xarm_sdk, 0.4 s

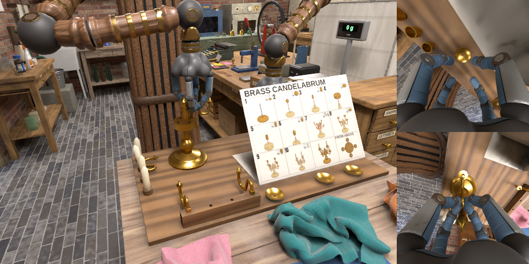R 497 -15 215, -1 -1 -100, 88 -48 -1, 6, tips 0 -13 176, 11 0 176, 3 13 177, -13 -4 176. L 482 303 100, 0 0 -100, 99 13 0, 64, tips 0 41 179, 42 0 179, 0 -42 179, -41 0 179. Base. Camera 1278 -249 515, -86 27 -44, 32 95 -4
right.set_servo_cartesian([496.7, -14.7, 214.7, -179.6, 0.8, 61.5])
right.set_gripper_position(27)
right.move_thumb(0.0, -13.0, 176.5)
right.move_index(11.4, 0.2, 176.0)
right.move_middle(2.7, 12.9, 177.1)
right.move_ring(-13.4, -4.1, 176.2)
left.set_servo_cartesian([482.3, 302.7, 100.2, -179.9, 0.0, 97.2])
left.set_gripper_position(277)
left.move_thumb(0.0, 41.5, 178.6)
left.move_index(41.6, -0.3, 179.1)
left.move_middle(0.0, -41.7, 178.7)
left.move_ring(-41.2, -0.4, 178.7)
base.move(0.0, 0.0, 0.0)

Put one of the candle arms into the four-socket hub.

right.set_servo_cartesian([496.6, -14.6, 202.9, -179.5, 0.7, 61.5])
right.set_gripper_position(0)
right.move_thumb(0.0, -6.5, 172.7)
right.move_index(1.6, 0.3, 170.2)
right.move_middle(-0.1, 0.5, 170.3)
right.move_ring(-3.2, 0.2, 170.7)
left.set_servo_cartesian([482.4, 302.6, 100.2, -179.9, 0.0, 97.2])
left.move_thumb(0.0, 41.7, 178.5)
left.move_index(42.3, 0.1, 178.5)
left.move_middle(0.0, -42.0, 178.4)
left.move_ring(-41.3, -0.3, 178.6)
